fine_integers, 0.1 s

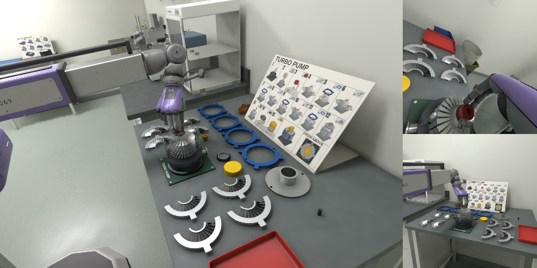R 640 -192 152, 0 0 -100, -71 -71 0, 25, tips 15 27 122, 24 67 122, 7 67 122, -8 28 67, -17 30 58. Base. Camera 401 -760 516, 41 73 -54, 83 -54 -11
64008,-19208,15236,28999,-12057,84,2463,1502,2701,12196,2406,6652,12237,657,6677,12226,-799,2798,6698,-1708,2996,5768,0,0,0

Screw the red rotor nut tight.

64021,-19222,15266,29014,-12054,-7,2822,1599,2554,12096,2408,6933,12240,657,6977,12227,-803,2804,6684,-1686,2988,5786,-3,27,0
